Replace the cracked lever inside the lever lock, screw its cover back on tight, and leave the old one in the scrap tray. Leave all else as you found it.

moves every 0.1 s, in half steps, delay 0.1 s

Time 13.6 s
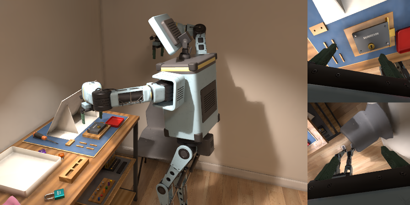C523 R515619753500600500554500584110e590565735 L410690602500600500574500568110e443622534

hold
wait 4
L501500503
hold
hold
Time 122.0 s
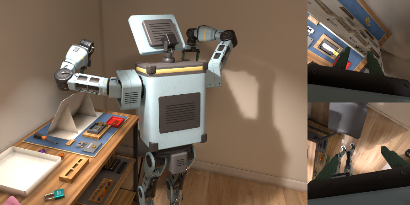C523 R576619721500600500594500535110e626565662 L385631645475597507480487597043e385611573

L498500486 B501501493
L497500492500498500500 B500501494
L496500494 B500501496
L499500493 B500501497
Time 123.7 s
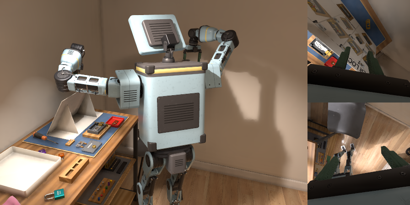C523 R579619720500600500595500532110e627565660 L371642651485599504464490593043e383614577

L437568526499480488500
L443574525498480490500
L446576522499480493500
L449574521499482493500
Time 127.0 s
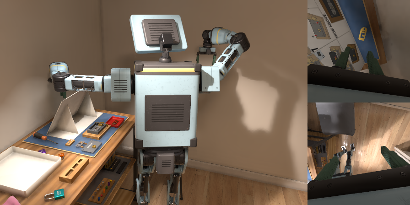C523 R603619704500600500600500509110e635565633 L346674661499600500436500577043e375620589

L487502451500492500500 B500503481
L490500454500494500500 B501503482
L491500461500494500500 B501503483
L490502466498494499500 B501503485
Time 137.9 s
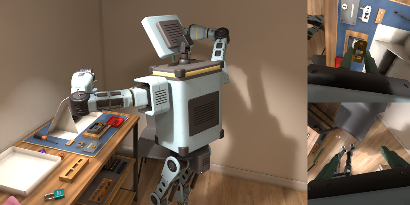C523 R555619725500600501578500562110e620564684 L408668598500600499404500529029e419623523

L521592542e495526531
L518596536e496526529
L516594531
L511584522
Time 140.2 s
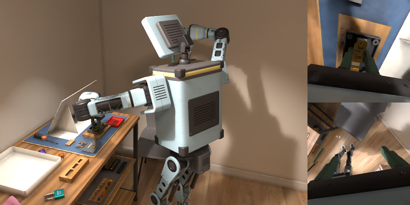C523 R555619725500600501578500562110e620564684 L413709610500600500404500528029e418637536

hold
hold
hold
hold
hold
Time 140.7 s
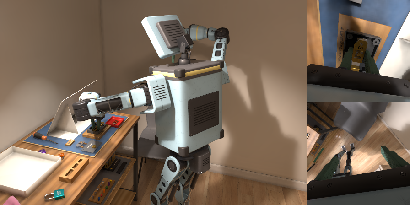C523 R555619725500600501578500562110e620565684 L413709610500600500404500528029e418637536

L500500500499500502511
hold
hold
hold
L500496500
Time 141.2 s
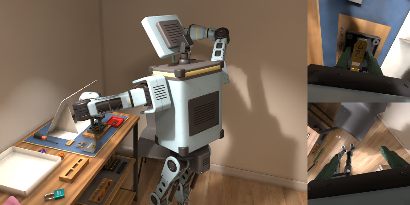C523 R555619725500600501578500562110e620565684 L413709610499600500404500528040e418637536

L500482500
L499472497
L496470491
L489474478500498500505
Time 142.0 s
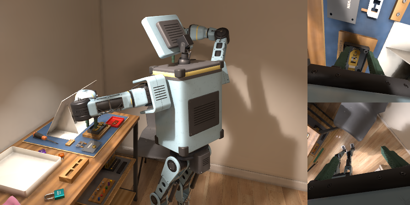C523 R555619725500600500578500562110e620565684 L407700598499600500404499528045e419632526

L461510417
L467518429
L474524442500498500500
L481526454
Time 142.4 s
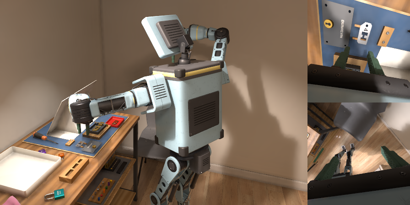C523 R555619725500600500578500562110e620565684 L399702580500600500404500527045e423627512

L484526465
L488522476
L495512488
L499504497
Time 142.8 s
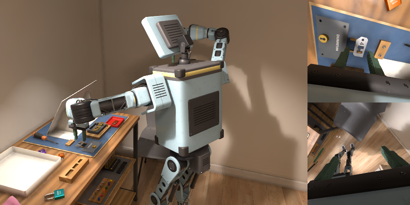C523 R555619725500600500578500562110e620565684 L396707573500600500404500527045e425626508

hold
L500500500
L497504501
L496514503
L495524502
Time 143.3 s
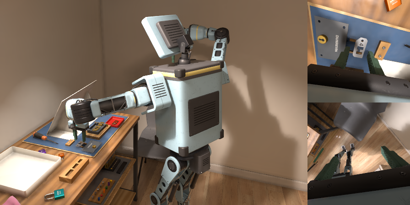C523 R555619725500600501578500562110e620565684 L396708573500600500404500527045e425626508

L496524503
L499518502
L500516500
L500512500
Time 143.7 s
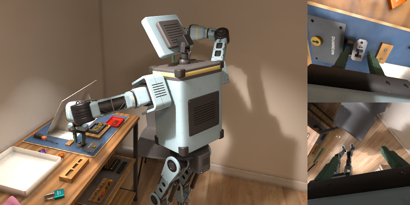C523 R555619725500600501578500562110e620565684 L395713573500600500404500527045e425628509

L500506500
hold
hold
L500500500500500500460
L500500500500500500460
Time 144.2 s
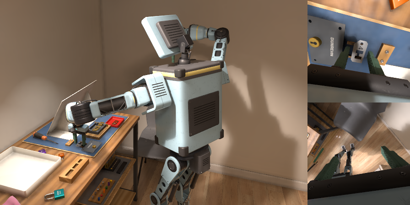C523 R555619725500600501578500562110e620565684 L395714573500600500404500527045e424629510

L500500500500500500460
hold
hold
hold
L501480503
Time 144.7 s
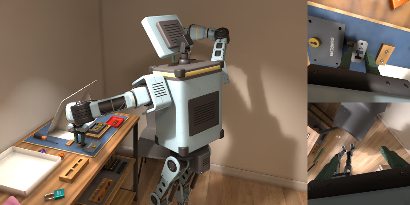C523 R555619725500600501578500562110e620565684 L395714573500600500404500527031e424629510

L504458509
L516450535
L531456563
L540464581
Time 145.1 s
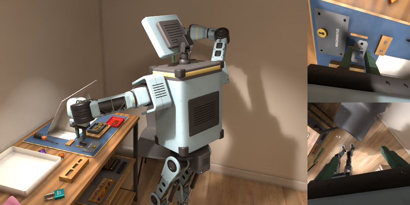C523 R555619725500600501578500562110e620564684 L398706579500600500404500527031e424628510

L543474587500502500500e478514561
L542486589
L540496584
L534506565
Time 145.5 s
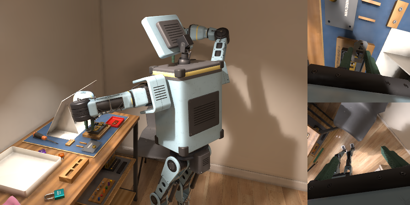C523 R555619725500600501578500562110e620565684 L407702598500600500404500528031e420631522

L525508549
L519510537
L514510530
L507508517
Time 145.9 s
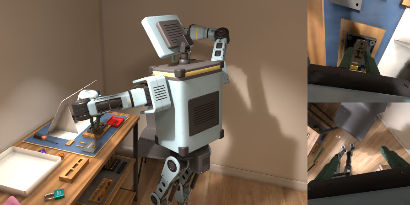C523 R555619725500600501578500562110e620564684 L412704609500600500404500527031e418635533

hold
hold
hold
L500502500
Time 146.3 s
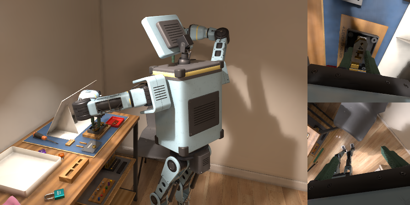C523 R555619725500600501578500562110e620565684 L413704610500600500404500527031e418636535

L502506501499502502500
L502508501
L500508500500500500500
L498508499
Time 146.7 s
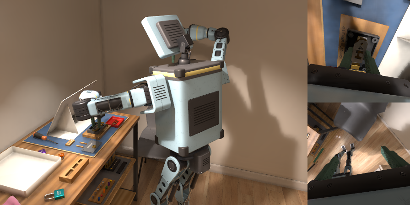C523 R555619725500600501578500562110e620565684 L413706610500600500404500528031e418637535

L501508498
L501510498
L500510500
L500506500
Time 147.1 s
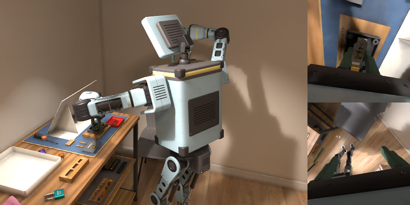C523 R555619725500600501578500562110e620565684 L413708610500600500404500528031e418637535

L500500500
hold
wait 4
L500500500500500500511
hold
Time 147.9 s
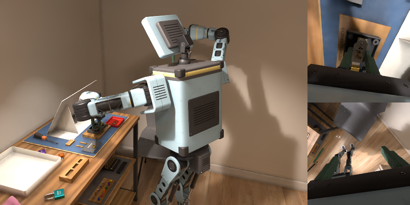C523 R555619725500600501578500562110e620565684 L413708610500600500404500528031e418637535

hold
hold
L500498500
L500486500
L500474500
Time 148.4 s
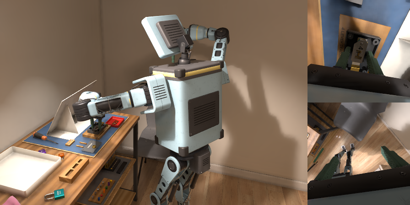C523 R555619725500600501578500562110e620565684 L413707610500600500404500528042e418637535

L500474496
L502478487500500500492
L507486465
L509496439501500498500
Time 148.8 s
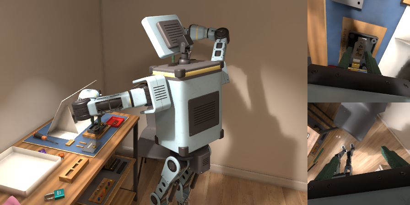C523 R555619725500600500578500562110e620565684 L413702608499600500404499528034e418635533

L512502419
L513502408
L513502408500498500500
L513506412
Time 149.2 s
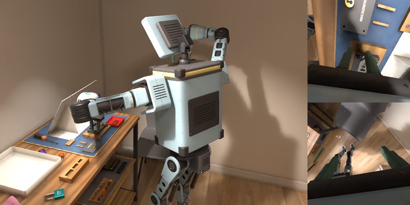C523 R555619725500600500578500562110e620565684 L416702589500600500404499528034e421630518

L511508427
L509510439
L508512446
L508514450499498497500
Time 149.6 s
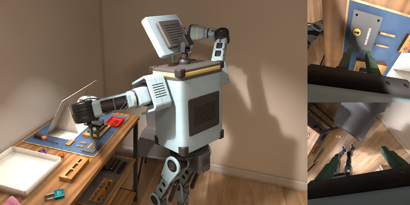C523 R555619725500600500578500562110e620565684 L419703574499600500404499527034e427623503

L507514456
L506510467
L503506481
hold
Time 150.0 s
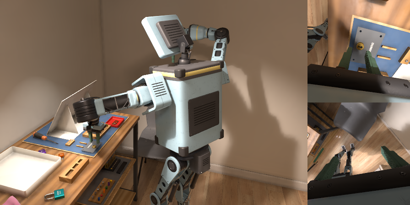C523 R555619725500600500578500562110e620565684 L420706565500600500404500527034e431619497

L500500500
hold
L500502500
L496514500
L494526499500502500500
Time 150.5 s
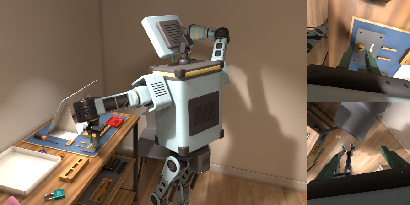C523 R555619725500600501578500562110e620565684 L420706565500600500404500527034e432619497

L494528499
L496522500
L497518501
L500516500
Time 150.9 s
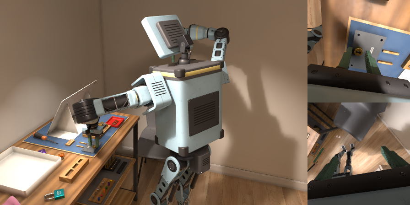C523 R555619725500600501578500562110e620565684 L418712565500600500404500527034e431621498

L501510498
L500504500
hold
hold
L500500500502500501466
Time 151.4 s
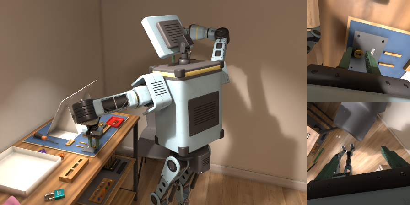C523 R555619725500600501578500562110e620565684 L419714565500600500404500528034e430622499

hold
hold
hold
hold
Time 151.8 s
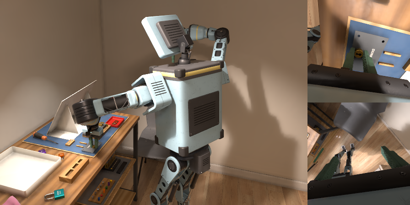C523 R555619725500600501578500562110e620565684 L419714565500600501404499528021e430621499

hold
L500480500
L500460500
L500448500
L500448500
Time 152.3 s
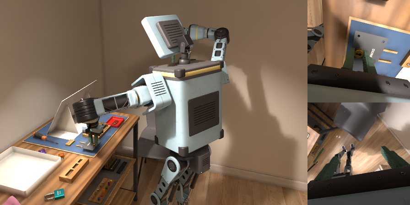C523 R554619725500600501578500562110e620565684 L419708565500600501404499528021e431620498

L499456515
L498470535
L499484563
L499496585
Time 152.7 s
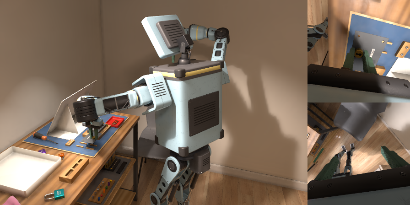C523 R555619725500600501578500562110e620565684 L418700570500600501404500528021e431619498

L498500596
L497498597e463540586
L497498597499502502500
L498498596
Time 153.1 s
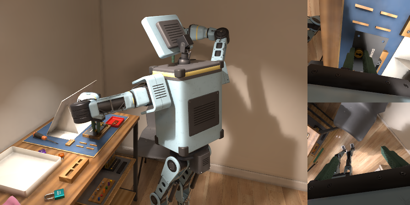C523 R554619725500600501578500562110e620564684 L418700591500600500404500527021e423629514

L500500583
L498500569
L500506545
L501512521
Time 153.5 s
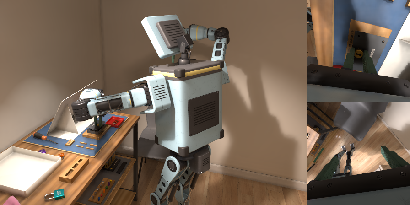C523 R555619725500600501578500562110e620564684 L418701608500600500404500528021e418635532

hold
L500502500
hold
hold
L502500501
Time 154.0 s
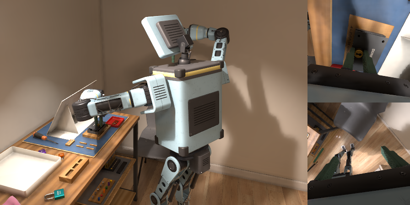C523 R555619725500600501578500562110e620564684 L418702610500600500404500528021e418637534

L502504501
L500508500
L500508500
L500508500
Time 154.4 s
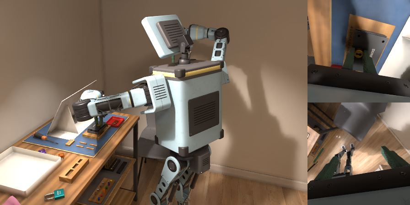C523 R555619725500600501578500562110e620564684 L418704610500600500404500528021e418637534

L500508500
L500510500
L500510500
hold
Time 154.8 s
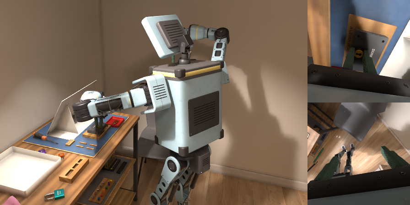C523 R555619725500600501578500562110e620564684 L418706610500600500404500528021e418638534

L500504500
hold
L500500500
hold
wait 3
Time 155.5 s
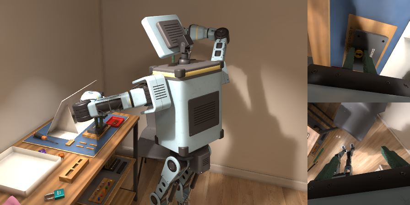C523 R555619725500600501578500562110e620565684 L418706610500600500404500528021e418638535

hold
L499500502500500500512
hold
L502500501
hold
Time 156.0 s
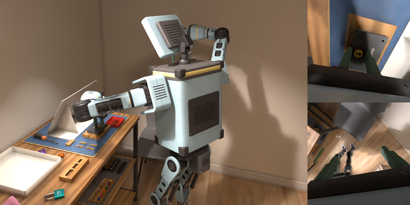C523 R555619725500600501578500562110e620564684 L418706610500600500404500528033e418638535

hold
L498488499
L498474499500498500497
L496474495502488501500
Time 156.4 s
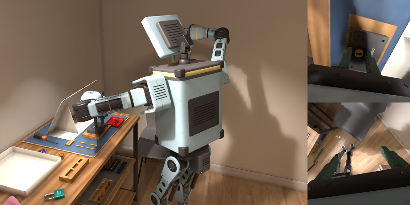C523 R555619725500600500578500562110e620565684 L418705610500600500404500528033e418638535

L489482490501472503494
L479490485500446500500
L469494477500422500495
L463498472502410501500
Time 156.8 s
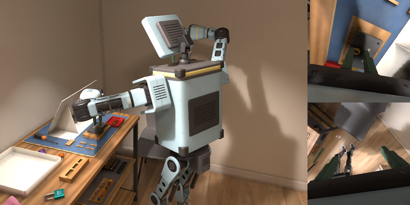C523 R555619725500600501578500562110e620564684 L415701608499600500400499505024e418636532

L462498469502404501500
L462498469503402499500
L462498469503402499500
L464500470502402501500
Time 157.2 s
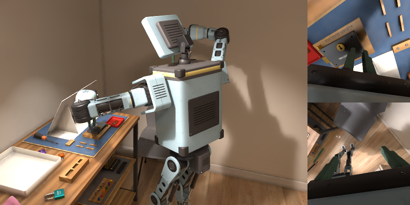C523 R555619725500600501578500562110e620564684 L407700601498600500422499438019e419635526

L461500471504402502500e504486479
L461502471504404502500
L462500469504404500500
L464502470504402500500
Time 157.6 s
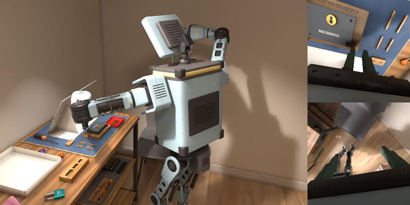C523 R555619725500600501578500562110e620564684 L398700594497600500485500401019e420633522

L462502469503400499500
L463508472504406500500
L464516473504412500500
L468524475504416500500
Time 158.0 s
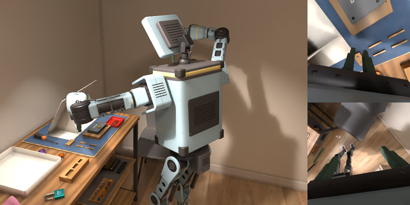C523 R555619725500600501578500562110e620564684 L390701588496600501556503417019e421632518

L469530477504420500500
L471530478504428500500
L476528481503440499500
L486518488502462501500
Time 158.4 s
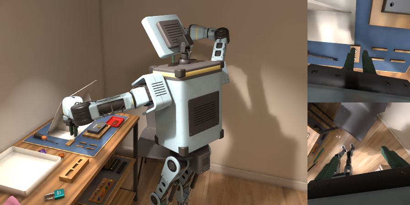C523 R555619725500600501578500562110e620564684 L383707582496600501593505465019e422633517

hold
L500500500500498500500
hold
L500500500
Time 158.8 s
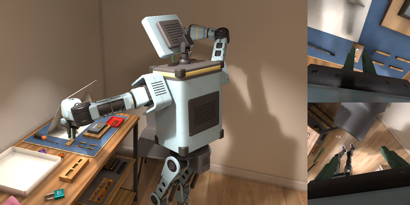C523 R555619725500600501578500562110e620564684 L382709581495600501598505481019e422634517

L496508498
L495520497
L496522498e496502507
L497518501
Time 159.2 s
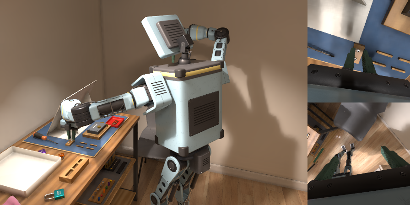C523 R555619725500600501578500562110e620564684 L381712580495600501598505481019e422635518

L497510501
hold
hold
L500500500500500500481
hold
